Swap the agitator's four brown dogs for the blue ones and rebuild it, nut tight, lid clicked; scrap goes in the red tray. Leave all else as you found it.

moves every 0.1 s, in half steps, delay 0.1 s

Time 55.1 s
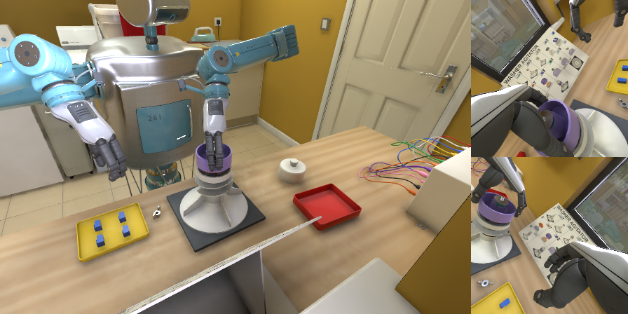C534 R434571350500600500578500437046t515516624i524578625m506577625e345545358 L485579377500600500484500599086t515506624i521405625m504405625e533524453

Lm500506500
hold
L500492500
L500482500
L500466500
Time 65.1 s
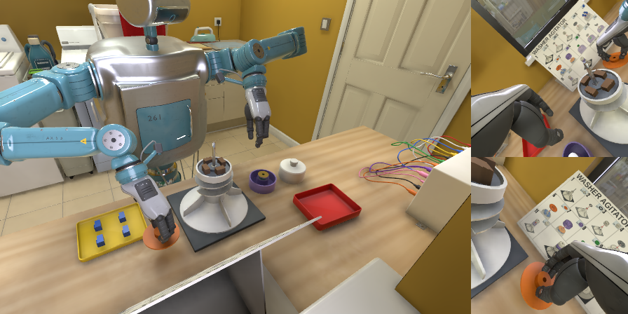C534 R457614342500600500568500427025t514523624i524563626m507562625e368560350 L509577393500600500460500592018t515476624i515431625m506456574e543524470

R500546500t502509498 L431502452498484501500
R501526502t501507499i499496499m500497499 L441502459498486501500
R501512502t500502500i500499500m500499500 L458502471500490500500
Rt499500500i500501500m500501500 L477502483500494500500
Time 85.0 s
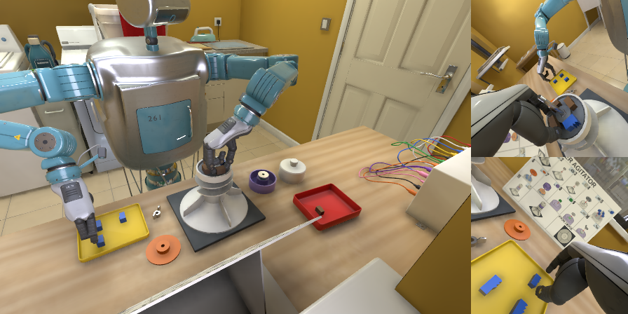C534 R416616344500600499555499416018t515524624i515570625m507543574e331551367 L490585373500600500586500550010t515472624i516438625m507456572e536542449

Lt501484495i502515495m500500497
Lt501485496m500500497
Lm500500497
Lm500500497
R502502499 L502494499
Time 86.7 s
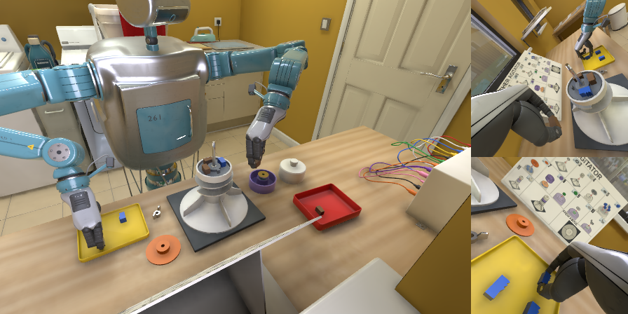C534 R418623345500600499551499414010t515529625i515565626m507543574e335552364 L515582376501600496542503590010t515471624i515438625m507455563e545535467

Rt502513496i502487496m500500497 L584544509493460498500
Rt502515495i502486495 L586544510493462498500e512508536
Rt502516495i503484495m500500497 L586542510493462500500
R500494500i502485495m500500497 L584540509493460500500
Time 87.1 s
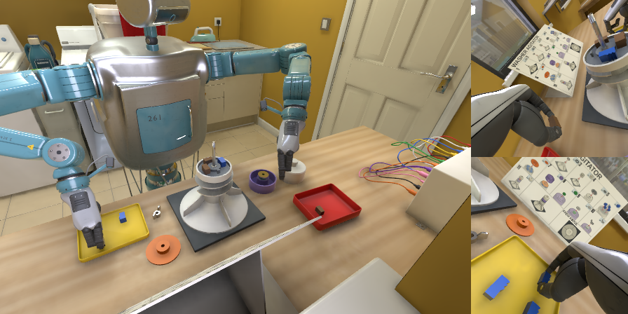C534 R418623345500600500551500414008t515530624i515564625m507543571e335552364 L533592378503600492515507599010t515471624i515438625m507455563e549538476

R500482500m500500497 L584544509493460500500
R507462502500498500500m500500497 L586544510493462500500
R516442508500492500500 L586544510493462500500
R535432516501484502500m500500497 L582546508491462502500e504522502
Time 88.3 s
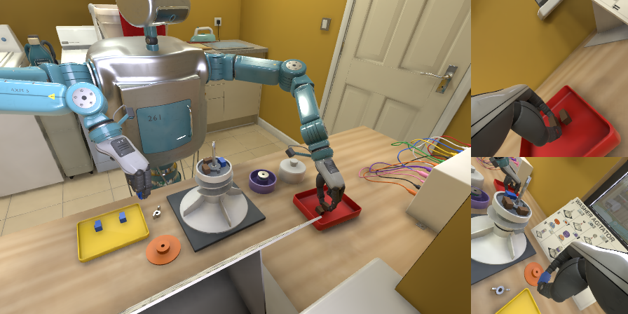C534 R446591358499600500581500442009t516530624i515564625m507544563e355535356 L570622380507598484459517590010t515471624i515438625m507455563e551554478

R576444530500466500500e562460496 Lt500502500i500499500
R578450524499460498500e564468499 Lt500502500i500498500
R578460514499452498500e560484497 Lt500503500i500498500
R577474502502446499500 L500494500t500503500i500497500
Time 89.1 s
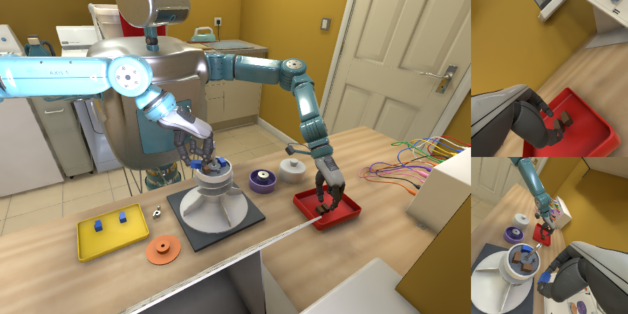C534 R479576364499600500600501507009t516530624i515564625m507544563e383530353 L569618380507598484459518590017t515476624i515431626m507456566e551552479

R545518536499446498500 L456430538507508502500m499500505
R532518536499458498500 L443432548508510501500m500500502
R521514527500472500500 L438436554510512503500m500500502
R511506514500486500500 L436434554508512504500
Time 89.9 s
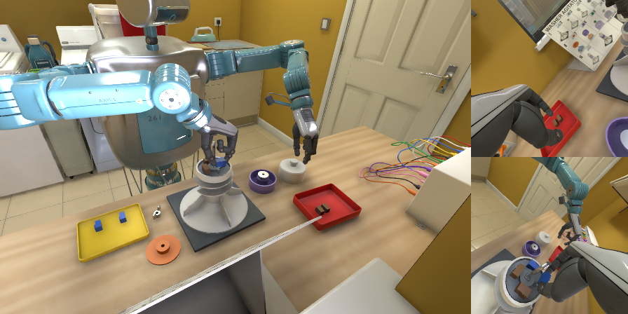C534 R490579373500600500587500550009t516530624i515564625m507544563e400538353 L547589400503600493472507596018t514476624i515430626m506457574e552538499

L447446546508510504500e493480530
L458458534507508502500
L471470522505506504500
L484484512
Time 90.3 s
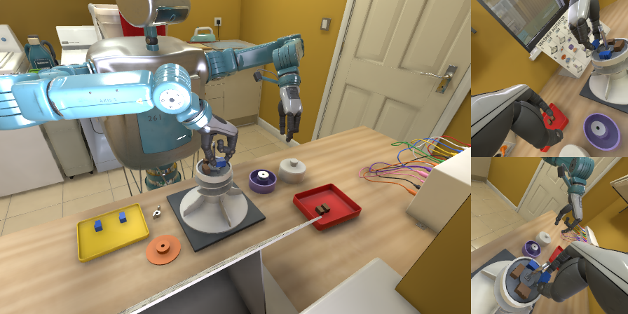C534 R490579373500600500587500550009t516530624i515564625m507544563e400538353 L536578410501600499479502598018t514476624i515430626m506457574e550534505

hold
hold
hold
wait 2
R500504500500498500500
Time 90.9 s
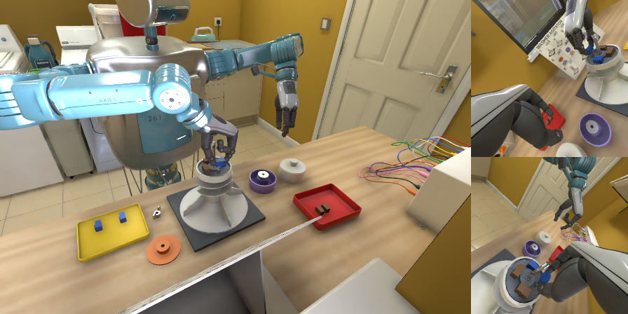C534 R490580373500600500587500550009t516530624i515564625m507544563e400538353 L534576412500600500480500598018t514476624i515430626m506457574e550533506

R500510500500494500500
R500514500
R500514500500496500500
R500514500e500500500
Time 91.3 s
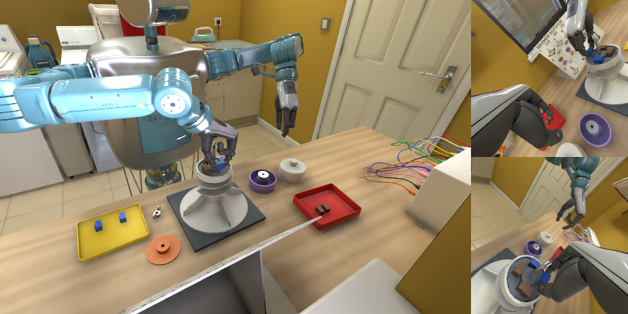C534 R490582373500600500585500552009t516530624i515564625m507544563e400539353 L534576411500600500480500598018t514476624i515430626m506457574e550533506

R500512500
hold
hold
hold
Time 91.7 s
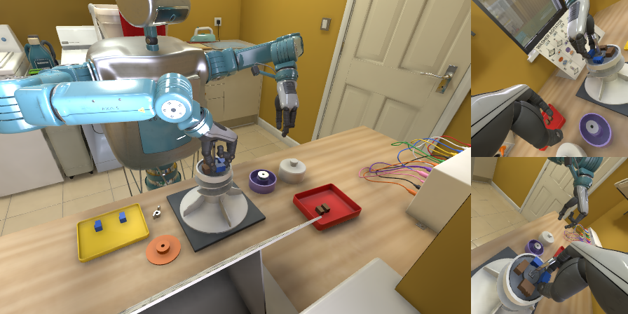C534 R490584373500600500585500553009t516530624i515564625m507544563e400540353 L534576411500600500480500598018t514476624i515430626m506457574e550533506

R500504500
R500508500
R500512500
R500510500
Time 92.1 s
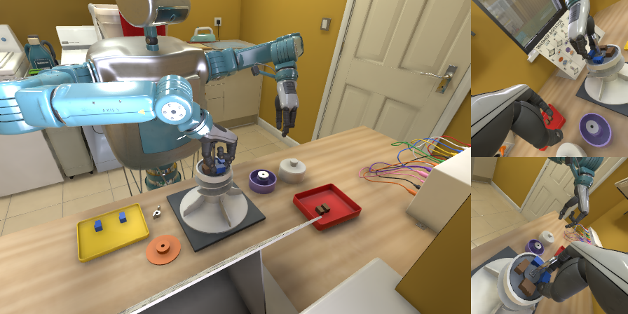C534 R490585373500600500585500553009t516530624i515564625m507544563e400540353 L534576411500600500480500598018t514476624i515430626m506457574e550533506

R500506500
hold
hold
hold
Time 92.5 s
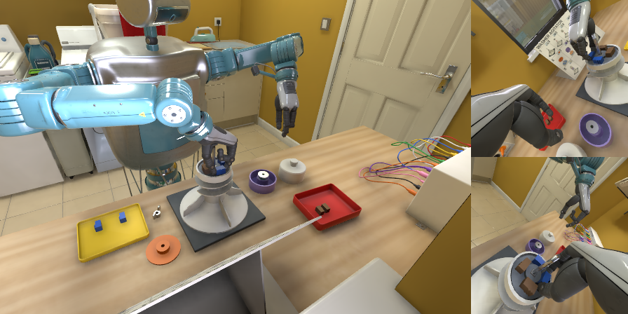C534 R490586373500600500585500553009t516530624i515564625m507544563e400541353 L534576412500600500480500598018t514476624i515430626m506457574e550533506

hold
hold
hold
hold
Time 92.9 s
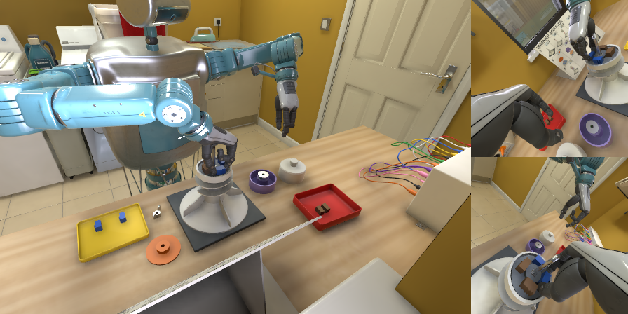C534 R490586373500600500585500553009t516530624i515564625m507544563e400541353 L534576412500600500480500598018t514476624i515430626m506457574e550533506

hold
Rt501513496i502487496
Rt501505499i501495499
Rt500499500i500501500
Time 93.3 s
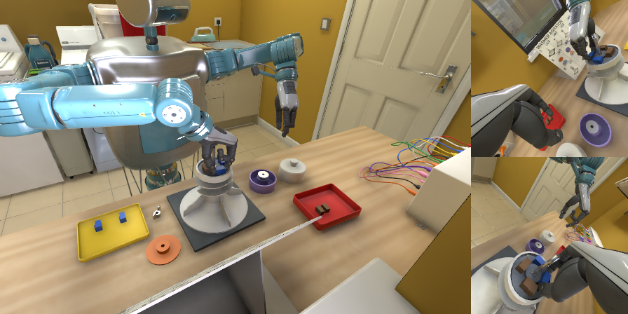C534 R490586373500600500585500553009t516530624i515564625m507544563e400541353 L534576412500600500480500598018t514476624i515430626m506457574e550533506

Rt500499500i500501500
Rt500498500i500502500
Rt500498500i500502500
Rt500497500i500503500
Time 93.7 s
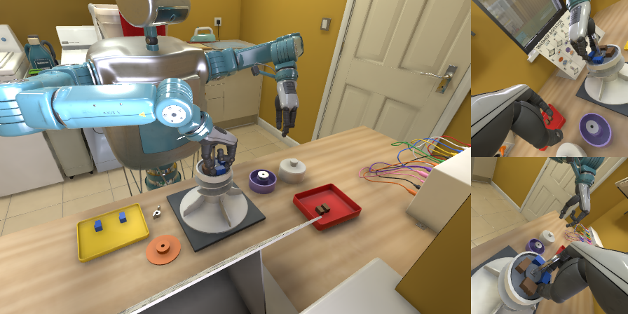C534 R490586373500600500585500553012t516528624i515566625m507544563e400541353 L534576412500600500480500598018t514476624i515430626m506457574e550533506

Rt500497500m500500501
Ri500502500m500499505
Rt500498500m499500506
Ri500501500m499500506
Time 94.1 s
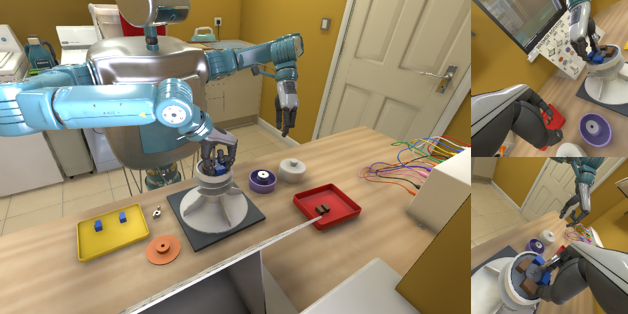C534 R490586373500600500585500553016t515525624i515569625m507544566e400541353 L534576412500600500480500598018t514476624i515430626m506457574e550533506

R502490499
R502476499m500500502
R498462497500496500500m500500502 L492500496500502500500
R494454492500490500500m500500502 L483500488500506500500
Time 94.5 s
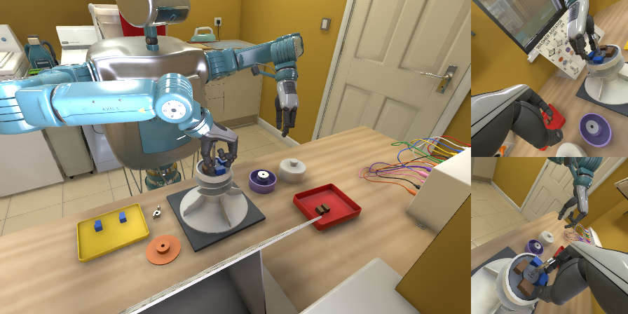C534 R490583373500600500585500553018t515524624i515570625m506544570e400540353 L534576411500600500480500598018t514476624i515430626m506457574e550533506

R484464479500476500500m500500502 L465500474500512500500
R472478466500460500500m500500502 L448500462500518500500
R456492465500450500500m500500502e499508498 L432502454500522500500
R445496477500446500500m500500502 L422502446500526500500e491476429
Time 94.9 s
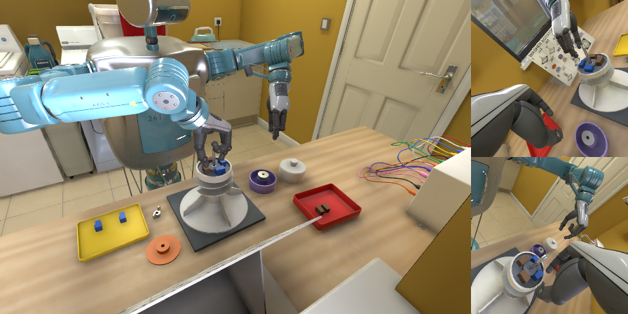C534 R486576367500600500571500570018t515524624i515570625m506543573e401540353 L525576405500600500491500600018t514476624i515430626m506457574e550531499

R432500499500448500500 L417500447500530500500e486474425
R422508519501450502500 L418500452500534500500
R417520526500452503500 L421498462498542501500
R419530522498452501500 L423498475498548501500
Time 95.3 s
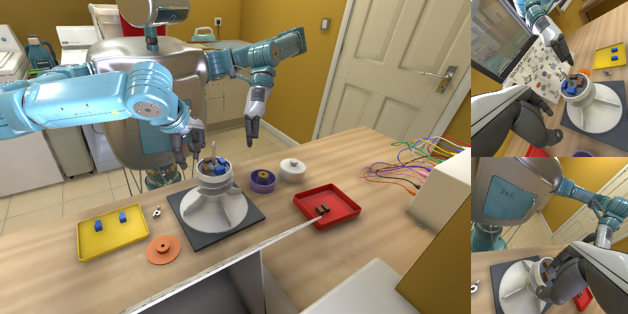C534 R470577368501600500540500592018t515524624i515570625m506543574e397542352 L508576394500600501515499599018t514476624i515430626m506457574e547527483

R422542514500452500500 L429496486498554501500
R425550504501452502500 L434496495500560500500
R429560496501454502500e469528496 L439500489500562500500
R433564491501454502500e470526497 L445506474500560500500
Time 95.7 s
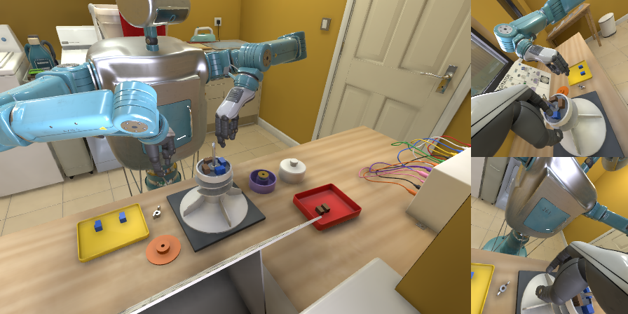C534 R454586370501600500505500600018t515524624i515570625m506543574e388548350 L492575392500600500554500584018t514476624i515430626m506457574e546529473

R433566488500454503500 L452510463498554501500
R435568487498454501500 L463512461500546500500
R436566486500454500500 L475524471500532500500
R436566486500454500500 L484538482500520500500e488524471
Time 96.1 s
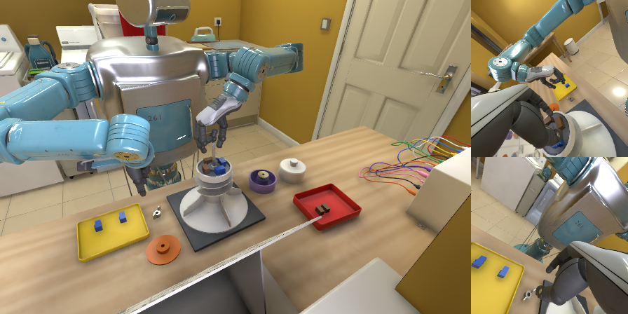C534 R440601368501600500471500596018t515524624i515570625m506543574e382555349 L483578384500600500581500559018t514476624i515430626m506457574e541535459

R442562489498458501500 L494540492e497516490
R447554490498462501500 L500532497t501499500i500502500
R460540493501472502500e481506502 L500520500t501496500i500506500
R474526495501482502500e490496500
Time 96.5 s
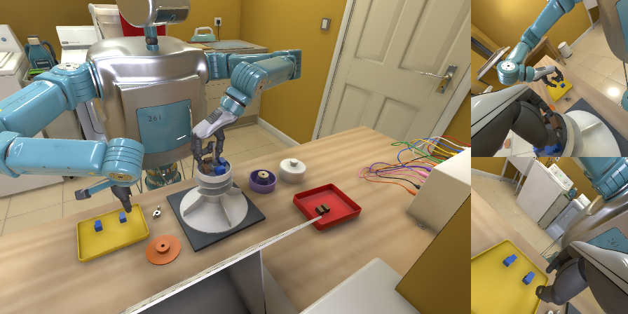C534 R427613365500600500444500583018t515524624i515570625m506543574e376560350 L482585383500600500584500554017t515476624i515431626m506457574e539539455

R489512496e497494500 L500500500500502500500t500496501i500506500
Lt500497501i500506500
R500500500500500500500 Lt500501500i500502500
Lt500495498i501506498
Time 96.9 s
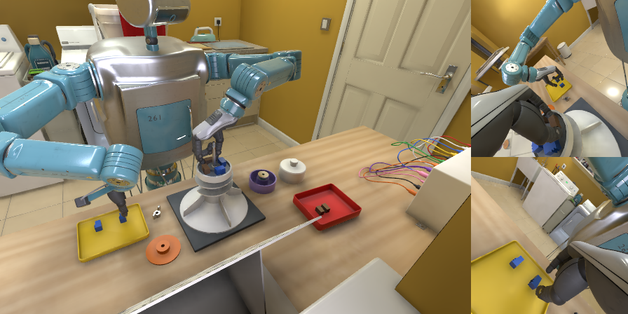C534 R425616365500600500440500580018t515524624i515570625m506543574e374560350 L482585383500600500585500553011t515473625i515436626m506457574e539540454

Lt501488496i502511496m500500497
Lt501483495i502515494
Li502514495m500500497
Li502515495m500500497
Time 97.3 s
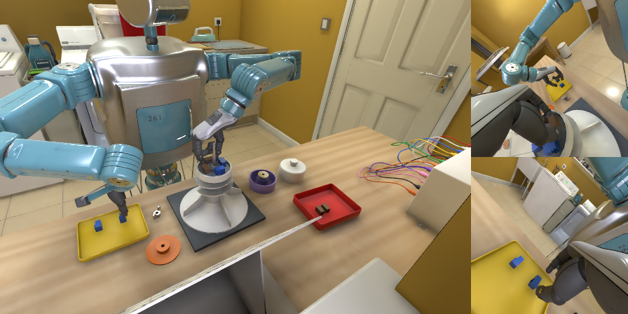C534 R425616365500600500439500580018t515524624i515570625m506543574e374560350 L482585383500600500585500553009t515472624i515438625m506457571e539540454

Lm500500497
Lm500500497
hold
R497504500500504500500 L500490500m500500497
R496510498500510500500 L501478502
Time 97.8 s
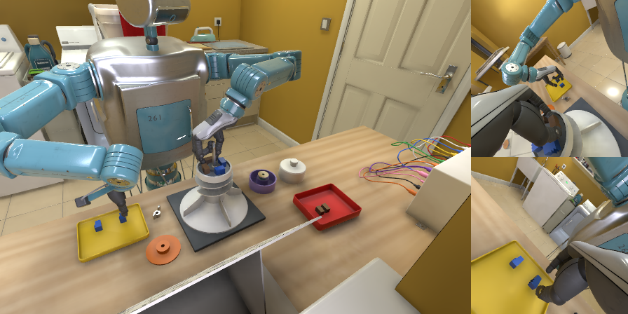C534 R425616365500600500439500580018t515524624i515570625m506543574e374560350 L482585383500600500585500553009t515472624i515438625m506456568e539540454

R496518498500516500500 L504466505500496500500
R496528498500518500500 L507458510500490500500t502485496m500500497
R496530498500512500500 L516462521500476500500
R497526500t500501500i500498500 L528476534500460500500e523462560
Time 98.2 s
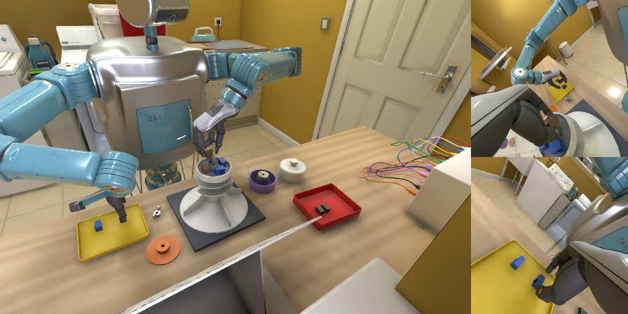C534 R424619364500600501448499585018t515524624i515570625m506543574e372562350 L482579384500600500583500556009t515472624i515438625m506456565e540537456

R498516501t500504500i500495500 L545490536500450500500m500499499
L559496531500446500500
Rt500504500i500495500 L571502514498448501500
Rt500503500i500495500 L580506497497452500500
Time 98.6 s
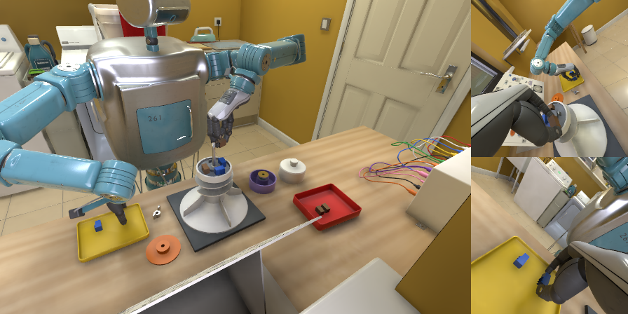C534 R424623364500600501450500586013t515527624i515566625m506543574e371563350 L491576390500600500559500581010t515472624i515438625m507456563e545530470

Rt499503500i500495500 L586508487499454498500
Rt500503499i501496499 L588508483499454498500e506494528
Rt501509498i502491497m500500497 L588510483497454500500e503494520
Rt502515496i503486495 L589510482497454500500
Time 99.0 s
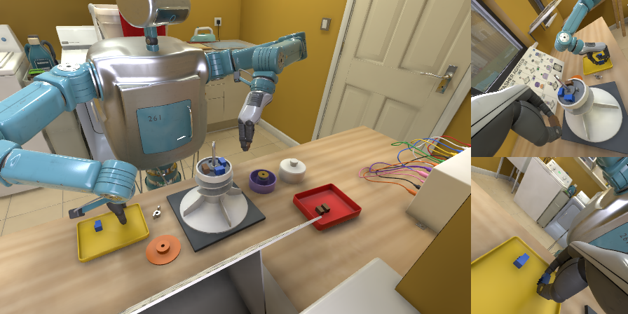C534 R424623364500600501449500586011t515528624i515564626m506543574e371563350 L512577388500600498523502597010t515472624i515438625m507455563e547529479

Ri502486495m500500497 L589510482497454500500
R502498499t501516495i501486495m500500497 L589508482497454500500
R500490500m500500497 L588512483497456500500
R503478500m500500497 L589516485497458500500
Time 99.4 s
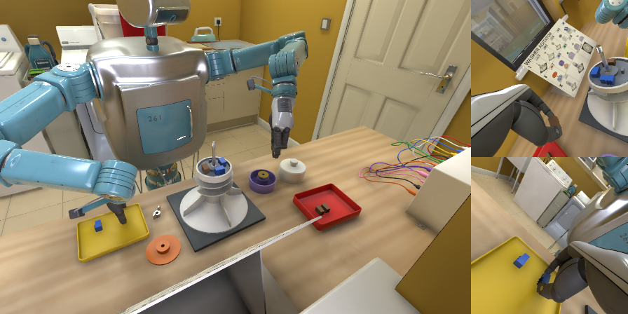C534 R424623364500600501449500586009t515529624i516562625m506544571e371563350 L529579385501600497493503600010t515472624i515438625m507455563e548530480

R510456503500506500500t502515496m500500497 L590526487496462498500e502508499
R521434504500510500500 L590538492495468496500e504514499
R539426508500518500500m500500497 L586552497492478496500e508526504
R558428511500528500500 L587566502490486497500
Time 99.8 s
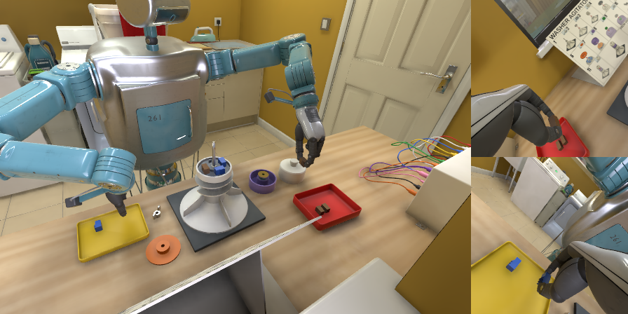C534 R426614365500600500453500588009t515529624i515563625m506544567e372560350 L548584382502600494465506594010t515472624i515438625m507455563e549532480

R569430515500534500500m500500497 L582574506490492497500
R572432516500536500500e543468497 L576578508492496496500
R572432516500534500500e547464499 L566580508491500494500
R572430516500534500500m500501499e547466502 L558580506492500496500
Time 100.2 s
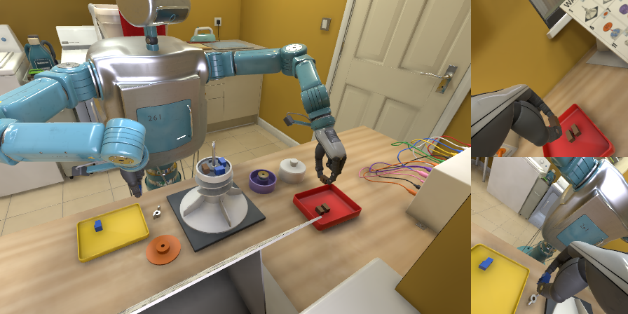C534 R440599368500600500474500597009t516529624i515563625m507544564e380553349 L566600383505599488459513590010t515472624i515438625m507455563e551541482

R572432516500536500500e544468505 L541578501495500496500
R571434517499538498500e538464507 L522572496
R567442519500544497500 L509558496
R564450524502550499500 L503538498t501487496i502512496
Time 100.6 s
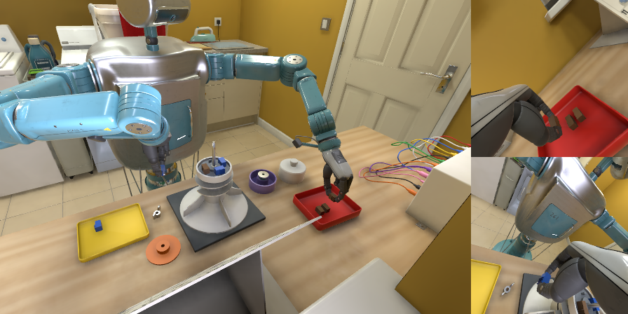C534 R455584371500600500501500600010t516529624i515563625m507545563e390546350 L575617383507599485459517590010t515472624i515438625m507455563e551550480

R556464530500558500500 L500520497t501494499i501505499
R548480534499564498500e488478501 Lt500501500i500499500
R544494532499568498500e481474502 Li500499500
R548506527502568499500 Lt500502500i500499500
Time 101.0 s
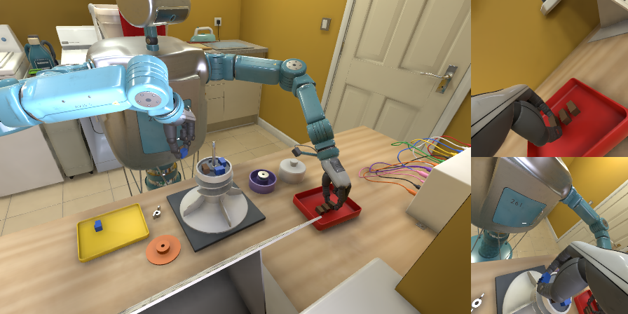C534 R468576377500600500542500591010t516529624i515563625m507545563e392540351 L576622382507599484459517590011t516472624i515437625m507455563e551553479

R550516520502562499500 Lt500502500i500498500
R550522513499552498500 Lt500504500i500497500
R540518507499538498500 L500490500
R525510503499524498500 L498476501t500501500i500496500m500501505
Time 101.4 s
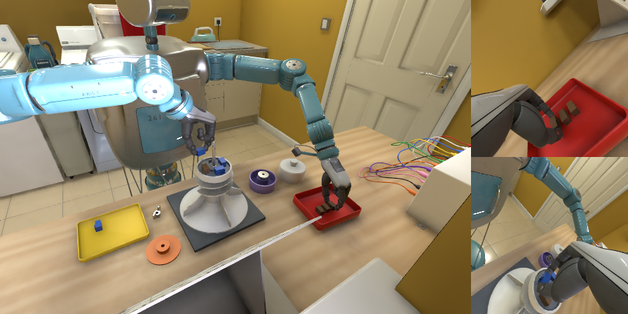C534 R478578382500600500577500563010t516529624i515563625m507545563e392536352 L576622382507599484459517590015t515475624i515435625m507455563e551553479

R511506502502512499500 L500452503m500501506
R503504500502504499500 L500430503m500500507e502462516
Re498492501 L498416504m500500506e501456517
L496412505m500500502e500462520
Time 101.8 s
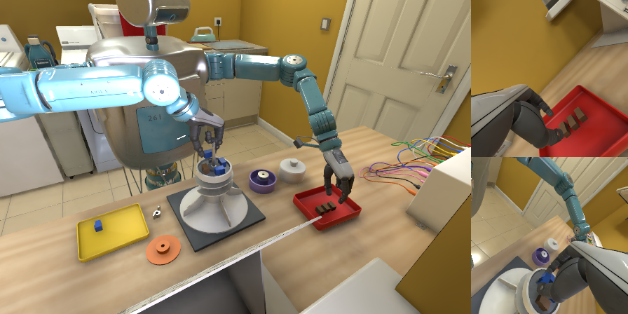C534 R482580383500600501584500554010t516529624i515563625m507545563e393536352 L575612383507598484459517590018t515476624i515431625m507456568e551548481

L485418514501502502500m500500502e499462526
L467430523504504502500m500500502
L447442536507508502500
L428454547510512503500m500500502
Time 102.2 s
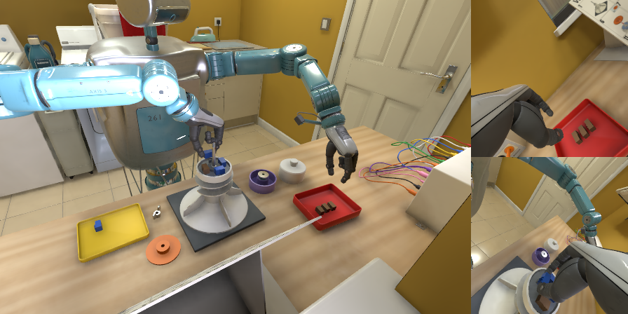C534 R482580382500600501584499554010t516529624i515563625m507545563e393534352 L572595386507599485460516590018t515476624i515430625m507456572e551540486

L420460556510514503500
Re500500500 L415460557510514503500e496478548
L415460557511514504500e494480542
L417462556511514504500e493482538
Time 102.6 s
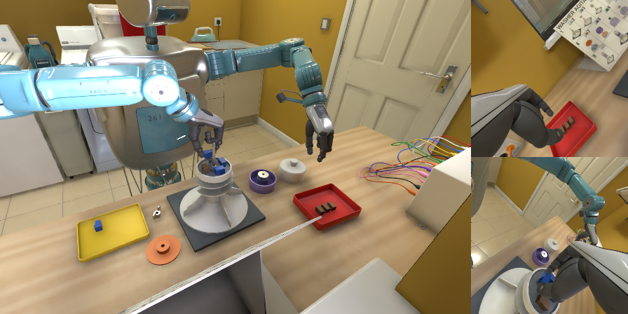C534 R482580382500600501584499554010t516529624i515563625m507545563e393535352 L555586397504599491469510594018t515476624i515430625m507457574e551536497

L423466551511514504500
L429468546509512506500
L447476536508508504500
L467484523505504504500
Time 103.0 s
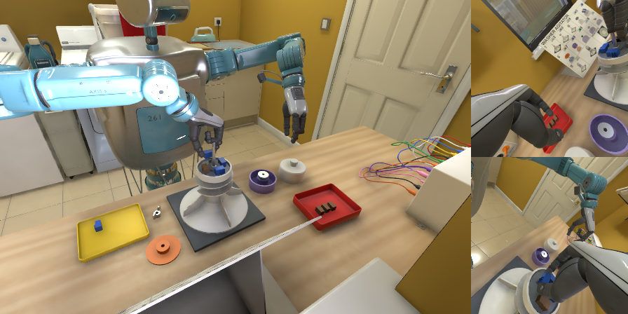C534 R482579382500600501584499554010t516529624i515563625m507545563e393535352 L537577410501600498479502598018t515476624i515430625m507457574e550532505

L484494509
L494498502501502502500
hold
hold
